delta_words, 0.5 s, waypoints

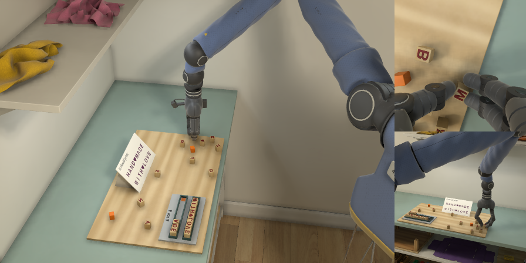R -4 1084 1566, 1 100 3, -5 -3 100, 10, tips 0 -18 176, 15 13 177, -15 16 178. Base. Camera 1920, 0 57 82, 100 -1 0

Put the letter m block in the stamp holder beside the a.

R left 8 up 50 near 77 cw 13 close 10t500506498i500496499m500491497 B500500500
